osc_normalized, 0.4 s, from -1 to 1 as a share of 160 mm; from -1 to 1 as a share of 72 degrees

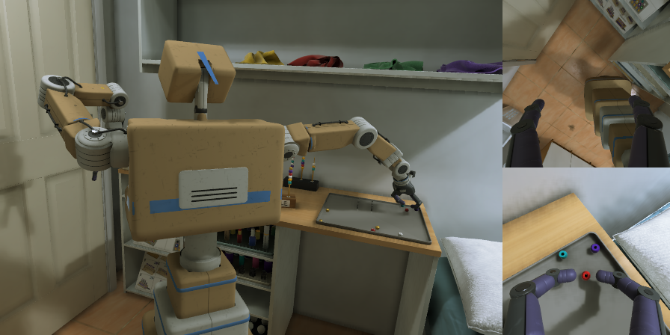R 46 -933 27, 11 -55 -83, -98 -19 0, 26, tips 0 -22 130, 0 21 131. L 409 216 137, 0 0 -100, 0 -100 0, 126, tips 0 75 146, 0 -74 147. Base. Camera -936 276 521, 88 -41 -25, -41 -91 5

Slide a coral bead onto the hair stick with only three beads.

[0.000, -0.002, -0.107, 0.000, 0.000, 0.000, 0.59, 0.000, 0.000, 0.000, 0.000, 0.000, 0.000, 0.000, 0.000, 0.000, 0.000, 0.000, 0.000, -1.00, 0.000, 0.000, 0.000, 0.000, 0.000, 0.000, 0.000, 0.000, 0.000]
